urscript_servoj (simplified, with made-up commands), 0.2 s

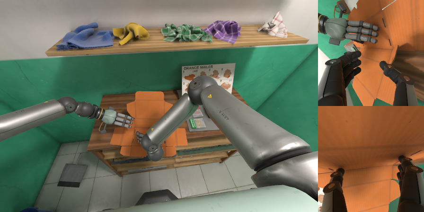R joints 86 -4 -135 106 -57 -63 110, 498 12 826, 74 12 -66, -8 99 9, 126, tips 0 -76 144, 23 72 147, 0 74 147, -23 74 147. L joints 75 54 -98 93 -37 29 10, 542 130 924, 1 -77 -64, 57 53 -63, 44, tips 0 30 145, 23 -32 147, 0 -32 147, -23 -32 147. Torso joints 780. Base. Head -7 48. Camera 130 -8 1506, 66 -8 -74, -12 -99 0
right: servoj([1.4936, -0.0615, -2.3541, 1.8424, -1.0004, -1.1024, 1.9170])
right: rq_move(0)
right: set_thumb([0.000, -0.076, 0.144])
right: set_index([0.023, 0.072, 0.147])
right: set_middle([0.000, 0.074, 0.147])
right: set_ring([-0.023, 0.074, 0.147])
left: servoj([1.3136, 0.9351, -1.7043, 1.6211, -0.6452, 0.5028, 0.1785])
left: rq_move(166)
left: set_thumb([0.000, 0.030, 0.145])
left: set_index([0.023, -0.032, 0.147])
left: set_middle([0.000, -0.032, 0.147])
left: set_ring([-0.023, -0.032, 0.147])
set_torso([0.780])
set_base([0.000, 0.000, 0.0000])
set_head([-0.1176, 0.8367])

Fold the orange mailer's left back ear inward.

right: servoj([1.4539, -0.0841, -2.3351, 1.7860, -1.0851, -1.0879, 1.9238])
right: set_index([0.023, 0.061, 0.150])
right: set_middle([0.000, 0.073, 0.147])
right: set_ring([-0.023, 0.073, 0.147])
left: servoj([1.3136, 0.9317, -1.7057, 1.6131, -0.6463, 0.5095, 0.1750])
left: rq_move(157)
left: set_thumb([0.000, 0.034, 0.145])
set_base([0.000, 0.000, 0.0007])
